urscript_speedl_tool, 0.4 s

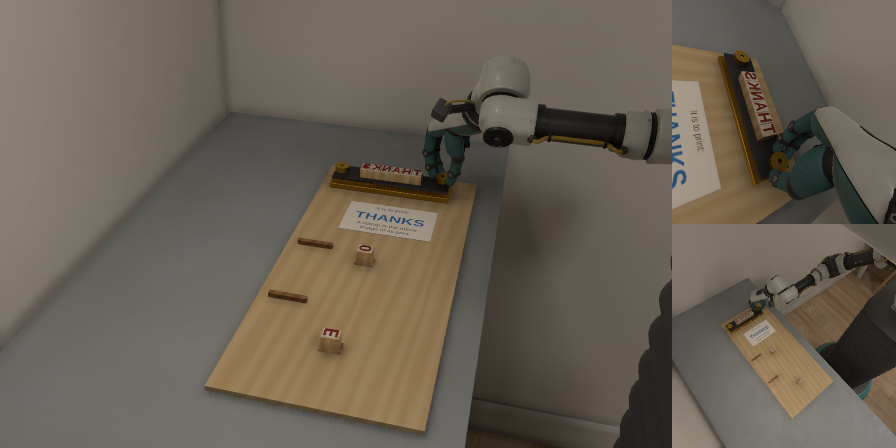R 193 605 1129, 0 100 0, -49 0 87, 18, tips 14 28 125, 24 62 126, 6 62 126, -10 43 57, -22 41 52. Base. Camera 654, 1 53 85, 100 -1 0

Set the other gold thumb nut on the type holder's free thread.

speedl(in_tool([0.000, 0.001, 0.001, 0.00, 0.00, 1.75]), a=5)
rq_move(245)
set_thumb([0.002, -0.011, 0.002])
set_index([0.000, 0.008, 0.003])
set_middle([0.000, 0.003, 0.003])
set_ring([0.000, -0.005, 0.009])
set_little([0.002, -0.002, 0.006])
set_base([0.000, 0.000, 0.000])
